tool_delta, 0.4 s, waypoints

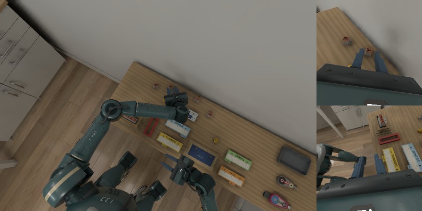R 39 887 -62, -67 65 37, 48 0 87, 29. L 77 961 293, -14 64 75, 98 0 19, 31. Base. Camera 1014, 0 98 21, 100 0 0

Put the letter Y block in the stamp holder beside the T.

R500500500 L495499528500500500500 B500500500
